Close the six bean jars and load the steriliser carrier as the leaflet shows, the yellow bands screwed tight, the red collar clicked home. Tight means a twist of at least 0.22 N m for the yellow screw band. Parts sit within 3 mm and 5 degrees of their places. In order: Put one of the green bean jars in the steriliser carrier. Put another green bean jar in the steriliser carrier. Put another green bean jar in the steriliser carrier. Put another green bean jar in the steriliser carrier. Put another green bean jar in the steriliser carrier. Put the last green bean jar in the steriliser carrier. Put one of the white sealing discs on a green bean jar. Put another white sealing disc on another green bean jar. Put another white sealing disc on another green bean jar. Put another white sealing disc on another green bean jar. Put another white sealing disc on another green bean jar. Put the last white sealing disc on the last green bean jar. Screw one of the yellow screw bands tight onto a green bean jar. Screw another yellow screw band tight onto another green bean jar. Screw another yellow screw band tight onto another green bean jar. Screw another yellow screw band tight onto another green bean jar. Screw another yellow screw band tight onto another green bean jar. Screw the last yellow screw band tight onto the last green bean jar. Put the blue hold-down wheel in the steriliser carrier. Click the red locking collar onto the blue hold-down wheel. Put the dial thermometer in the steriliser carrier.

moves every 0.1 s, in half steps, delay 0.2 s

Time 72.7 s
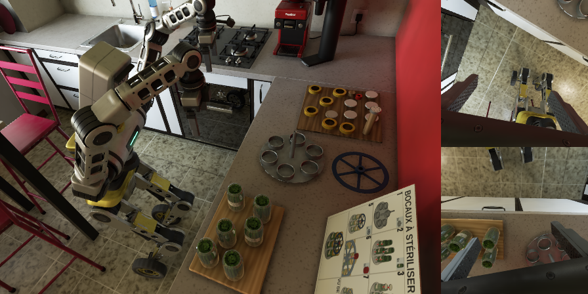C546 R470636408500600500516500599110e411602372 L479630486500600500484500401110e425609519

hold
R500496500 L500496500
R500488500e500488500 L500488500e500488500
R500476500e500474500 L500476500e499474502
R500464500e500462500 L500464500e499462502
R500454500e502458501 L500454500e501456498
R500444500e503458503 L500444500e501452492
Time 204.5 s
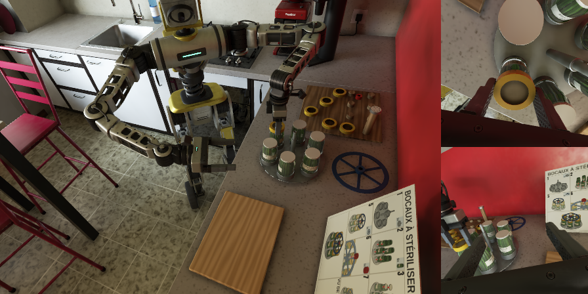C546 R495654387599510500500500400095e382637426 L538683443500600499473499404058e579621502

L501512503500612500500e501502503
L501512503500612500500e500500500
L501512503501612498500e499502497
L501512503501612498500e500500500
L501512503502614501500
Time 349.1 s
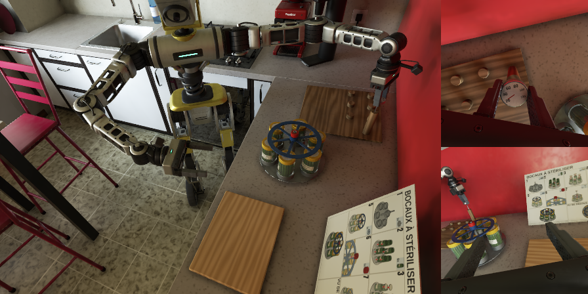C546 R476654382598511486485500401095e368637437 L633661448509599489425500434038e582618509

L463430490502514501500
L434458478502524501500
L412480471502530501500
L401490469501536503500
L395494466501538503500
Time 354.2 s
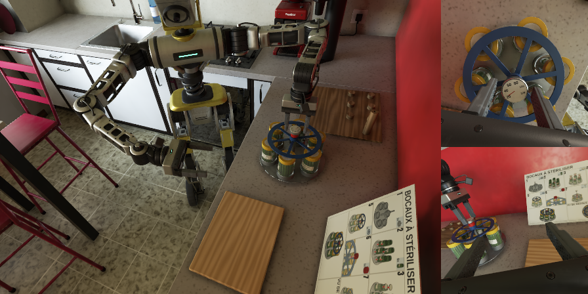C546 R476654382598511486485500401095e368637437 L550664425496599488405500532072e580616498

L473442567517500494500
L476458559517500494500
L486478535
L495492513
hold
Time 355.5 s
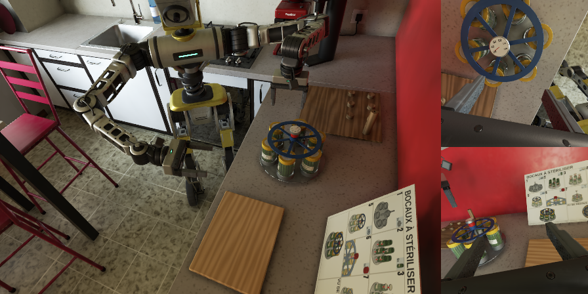C546 R476654382598511486485500401095e368637437 L545653439500600500405500532090e580612500

done
